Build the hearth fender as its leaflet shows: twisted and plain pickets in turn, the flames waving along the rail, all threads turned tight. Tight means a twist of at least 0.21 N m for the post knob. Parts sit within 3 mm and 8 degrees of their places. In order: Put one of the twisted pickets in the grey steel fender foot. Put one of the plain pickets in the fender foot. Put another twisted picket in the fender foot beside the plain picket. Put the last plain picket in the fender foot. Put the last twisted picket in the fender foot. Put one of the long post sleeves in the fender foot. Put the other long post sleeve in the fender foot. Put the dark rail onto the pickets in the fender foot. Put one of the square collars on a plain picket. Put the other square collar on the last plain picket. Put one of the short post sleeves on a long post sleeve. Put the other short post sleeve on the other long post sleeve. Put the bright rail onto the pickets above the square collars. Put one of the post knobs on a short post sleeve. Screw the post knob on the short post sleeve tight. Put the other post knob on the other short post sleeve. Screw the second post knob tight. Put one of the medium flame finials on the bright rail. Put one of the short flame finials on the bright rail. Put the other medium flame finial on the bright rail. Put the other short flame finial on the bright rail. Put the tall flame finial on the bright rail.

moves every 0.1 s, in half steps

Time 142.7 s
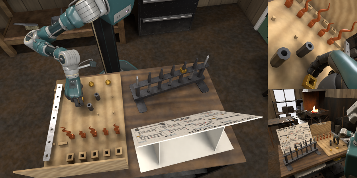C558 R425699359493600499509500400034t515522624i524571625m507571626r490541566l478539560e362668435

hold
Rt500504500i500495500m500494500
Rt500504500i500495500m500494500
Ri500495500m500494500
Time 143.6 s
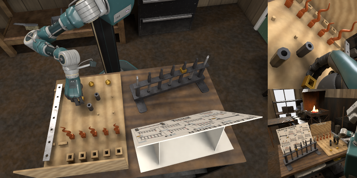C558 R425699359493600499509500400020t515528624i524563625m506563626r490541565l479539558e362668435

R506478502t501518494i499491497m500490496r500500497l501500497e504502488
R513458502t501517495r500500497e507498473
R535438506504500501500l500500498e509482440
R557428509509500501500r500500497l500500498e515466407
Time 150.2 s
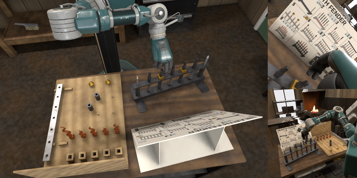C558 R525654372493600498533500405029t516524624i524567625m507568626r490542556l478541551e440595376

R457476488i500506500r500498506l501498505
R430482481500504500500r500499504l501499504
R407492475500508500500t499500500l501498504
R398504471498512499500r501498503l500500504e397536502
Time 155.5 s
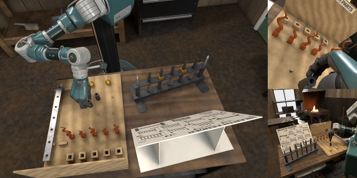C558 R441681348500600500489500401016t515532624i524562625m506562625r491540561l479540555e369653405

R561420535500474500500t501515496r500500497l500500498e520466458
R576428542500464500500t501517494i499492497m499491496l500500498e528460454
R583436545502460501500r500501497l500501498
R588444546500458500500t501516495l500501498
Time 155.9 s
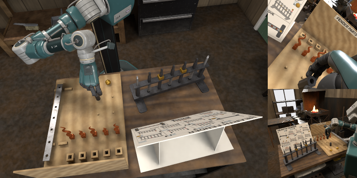C558 R456666356500600500512500401015t515532624i524562625m506562625r491540558l479540553e375644395

R590450546500456500500
R594454544500454500500i498493498r499501499l500501499
R597456543501454498500
R598460542501452498500
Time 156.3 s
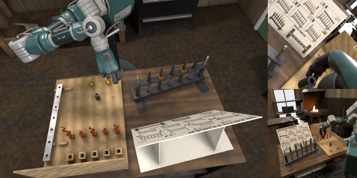C558 R476656365499600500543500410015t515532624i524562625m505562625r490541557l478541551e385630386

R599464540501450498500i499492498r500502499e550432472
R602468537500450497500
R603468535500452497500
R604472533501452498500
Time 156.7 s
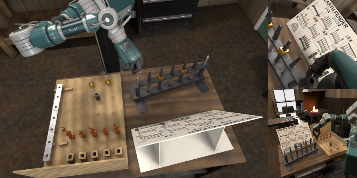C558 R497649372499600500572501431015t515532624i524562625m505562625r490543556l478542551e398615379

R605474532501452498500
R605476532500452497500
R607478530500454497500e582462485
R608480529500456497500e590466488
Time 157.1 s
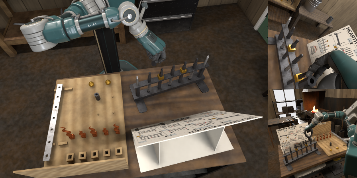C558 R520645379499600500592501460015t515532624i524562625m505562625r490543556l478542551e416604375

R609482527500460497500e594476489
R608484524500464497500e599484493
R610488523501466498500t500515495e601490497
R611490521501476498500e604494503
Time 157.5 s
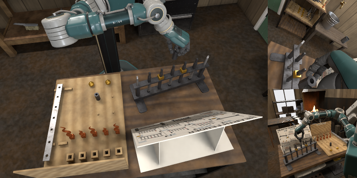C558 R543642384499600500599501487015t515532624i524562625m505562625r490543556l478542551e437599374

R611492521500490497500e605492512
R610494523e605494519
R609498520e606498525
R601506517e599506527
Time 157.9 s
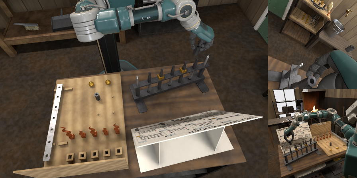C558 R566641388499600500600501492014t515532624i524562625m505562625r490543556l478542551e460598378

R589514513e584512527
R565522510e563516519
R538528505e536518509
R515524503e516514502
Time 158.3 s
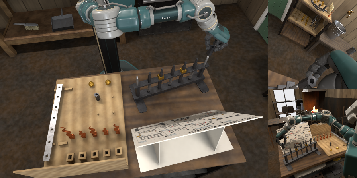C558 R581645390499600500600501491015t515532624i524562625m505562625r490543556l478542551e474600382

hold
hold
hold
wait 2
R499500502
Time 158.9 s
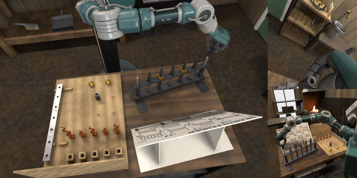C558 R581647390500600499600500491015t515532624i524562625m505562625r490543556l478542551e474601382

hold
R498500503
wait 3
R499500504500498497500
R498500506501498496500
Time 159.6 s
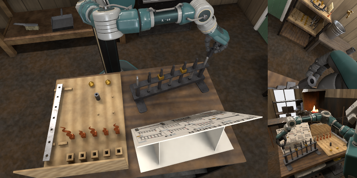C558 R581647390501600499600499492015t515532624i524562625m505562625r490543556l478542551e474601382

R496500505
R498502503
R499506504
R499512504
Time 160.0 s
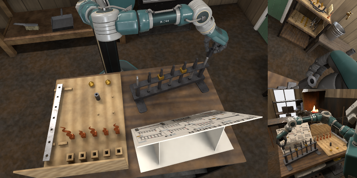C558 R580648390502600500600498492015t515532624i524562625m505562625r490543556l478542551e473602381

R500514503
R499514502
R500512503
R499512504
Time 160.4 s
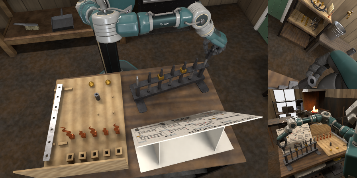C558 R580651390502600500600498492015t515532624i524562625m505562625r490543556l478542551e473603380

R499508504
hold
hold
hold
R500512503
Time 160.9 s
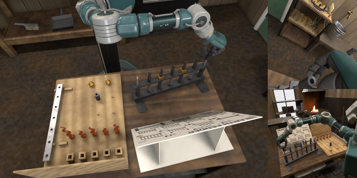C558 R580653390502600500600498492015t515532624i524562625m505562625r490543556l478542551e473603380

R500528503
R500542503e504514495
R500544503e504514495
R499538504e504516495
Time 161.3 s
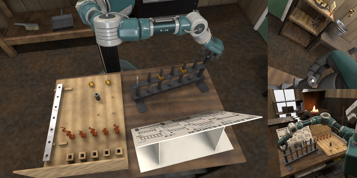C558 R580661390502600500600498492015t515532624i524562625m505562625r490543556l478542551e473606379

R499530502e505516496
R499516502
hold
hold
R500498503t500507498i499496499m500495498
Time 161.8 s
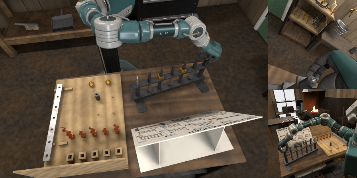C558 R580664390502600500600498492015t515532624i524562625m505562625r490543556l478542551e473607379

R500492503t500499500i500499500m500499500
R500472503i500501500m500501500
R500448503t500499500i500502500m500502500
R495424504t500499500i500503500m500503500
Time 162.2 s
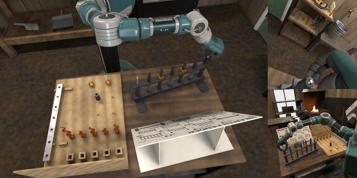C558 R580657390502600500600498492019t515530624i524564625m505563625r490543556l478542551e473606379

R486414502t500498500i500503500m500503500e489468509
R468418499502498501500t500492500i500508500m500508500r500499502l500499503e473468503
R451434496505496504500r500498506e459478492
R427452492508496503500m501506500r500499504l501498506
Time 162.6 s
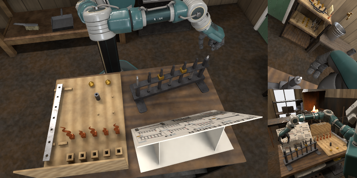C558 R573641389501600502600499494033t515523624i524571625m506571625r490541559l478541554e467599380

R409466489511494505500r500497504
R397480485513496507500r500498504l500500503
R396492484514500508500l500500502e413514477
R395502481516508509500l500500502e407516482
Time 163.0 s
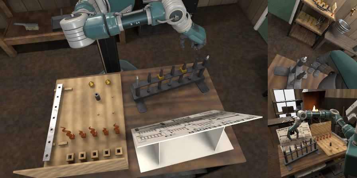C558 R551638386497599512600504494035t515522624i524572625m506573625r490539564l478540558e449601374

R394510480517518507500r500500502e402520486
R394516480517524507500r500501501e395524491
R395520478515528506500r500501501e395526498
R396520477512532504500r500501501
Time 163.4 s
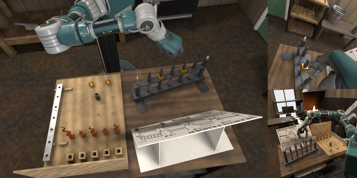C558 R528641381497597524597509477035t515522624i524572625m506573625r490540565l479540559e427605372

R396524477509536504500
R396528479505538504500
R398530478500540503500
R398532478496542502500
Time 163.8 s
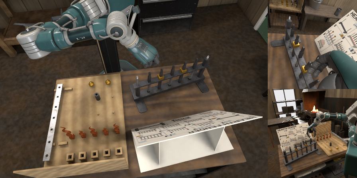C558 R506647376504596527586510450035t515522624i524572625m506573625r490540566l479540559e405615376

R399534479493544503500
R402536478491544506500
R404540480487542508500
R406542479486540509500
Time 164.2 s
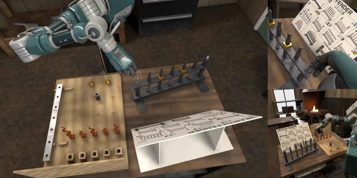C558 R485656371508598518566508425035t515522624i524572625m506573625r490540566l479540559e387628384

R406544479485538511500
R408548478485528511500
R409552479485518511500e444574563
R412558481486510509500e450580572
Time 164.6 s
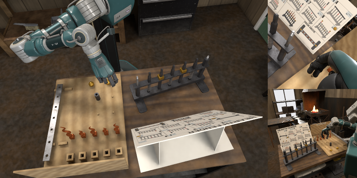C558 R466666366504600506550504414035t515522624i524572625m506573625r490540566l479540559e375642396

R417562482487506508500e449578584
R421568483491504506500e457568590
R427568484494504505500e463556589
R447562488e476538571
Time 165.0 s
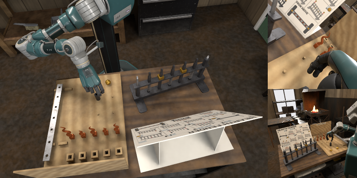C558 R449681362500600501548500412035t515522624i524572625m506573625r490540566l479540559e366657413

R467552494e482524552
R487528498
R497510500
R502500501
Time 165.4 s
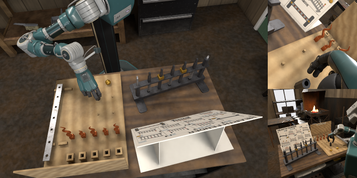C558 R446686361500600500548500412035t515522624i524572625m506573625r490540566l479540559e363660420

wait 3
R502498501
R503498500
hold
hold
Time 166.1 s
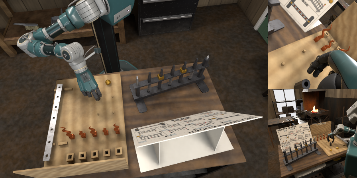C558 R446686361500600500548500412035t515522624i524572625m506573625r490540566l479540559e363659420

hold
R500512503
R500526503
R500530503
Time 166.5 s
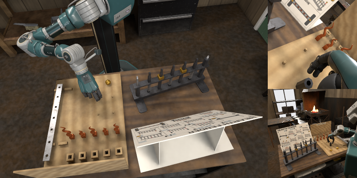C558 R446690361500600500548500412035t515522624i524572625m506573625r490540566l479540559e363659421

R502524501
R502512501
hold
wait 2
Rt500505500i500495500m500495500
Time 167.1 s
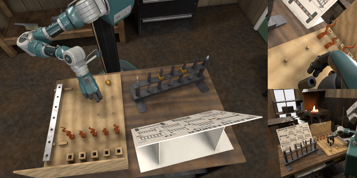C558 R446692361500600500548500412035t515522624i524572625m506573625r490540566l479540559e363659422

hold
Ri500495500m500495500
Rt500504500i500494500m500495500
Rt500504500i500495500m500495500
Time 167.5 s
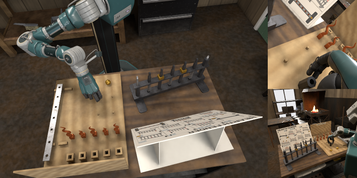C558 R446692361500600500548500412024t515527624i524566626m506567625r490540566l479540559e363659422

Rt500504500i500494500m500495500
Rt500504500i500494500m500494500
Rt500499500i499494500m500494500
Rt501504499i499498499m500498499
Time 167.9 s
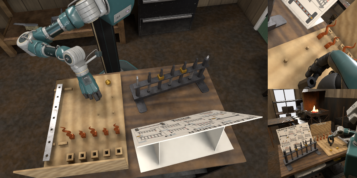C558 R446692361500600500548500412017t515529625i524560626m507562626r490540566l479540559e363659422

Rt501512497i499496498m500496497r500500498l500500498
Rt502520494i499495497m499495496r500500497
Ri499493497m499493496l501500497
R502488501i498491497m499491497r500500497e503506500
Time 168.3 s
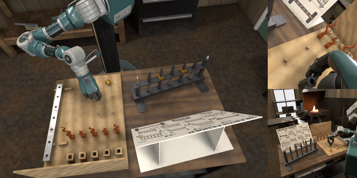C558 R446692361500600500548500412015t515532624i524561625m506562625r490540563l479540557e363659422

R502470501i498490497r500500497l501501498e505504494
R509448501500506500500l500500498e509490474
R522428501502518501500r500500497l500500498e515474445
R539418501507530500500e532452412
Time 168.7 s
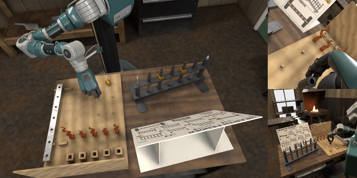C558 R448682361500600501542501409014t515531624i524561625m506561625r491540560l479540555e365657416

R555416503513538502500t501516495r500500497l500501498e549426388
R565418505516542502500
R571422504517546500500
R573426506513542499500r499501499l500501498
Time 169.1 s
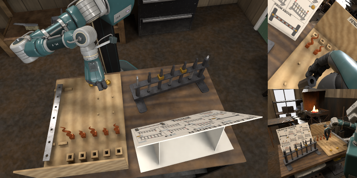C558 R461665362502599511514511402014t515531624i524560625m506561625r491540558l479541553e377639392

R576428508504534498500
R577430509494524501500
R582434510488514503500r500501499
R586442511484506505500e591416467
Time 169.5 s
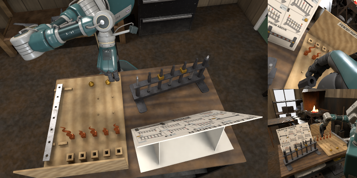C558 R478651363503600508495508400014t515531624i524560625m506561625r490541557l478542551e396619379

R589452510484504505500e591420477
R581466507488502503500r500502499
R570486506492502501500
R549504504
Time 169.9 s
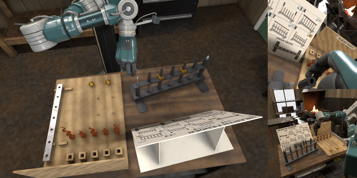C558 R495644363500600499492499400014t515531624i524560625m506561625r490543556l478542551e415605375

R528516503
R510518503
hold
hold
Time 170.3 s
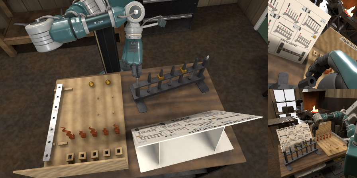C558 R498647363500600499492499400014t515531624i524560625m506561625r490543556l478542551e419605374

hold
hold
hold
R499498504
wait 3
R499500502499500502500
R499500502499500504500
hold
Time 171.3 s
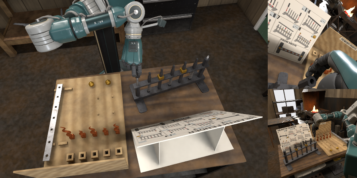C558 R498647363499600498492498400014t515531624i524560625m506561625r490543556l478542551e419605374

R500502503
R499508504
R498512503
R499512502
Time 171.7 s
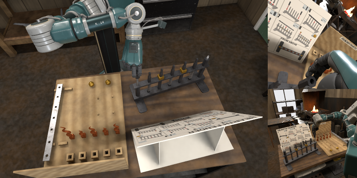C558 R498649363498600498492498400014t515531624i524560625m506561625r490543556l478542551e419605374

R500514503
R502514504
R500512503
R500506503
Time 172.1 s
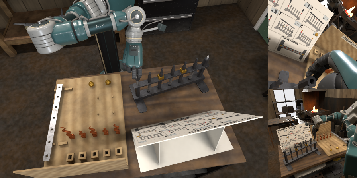C558 R498652363498600498492498400014t515531624i524560625m506561625r490543556l478542551e419607374

hold
Rt500516495
hold
R499500504
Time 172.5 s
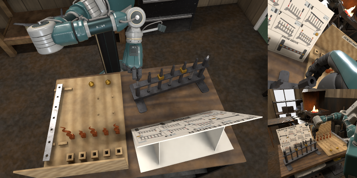C558 R498652363498600498492498400014t514531624i524560625m506561625r490543556l478542551e419607373

R499512504
R499526502e496506499
R499540502
R500544503
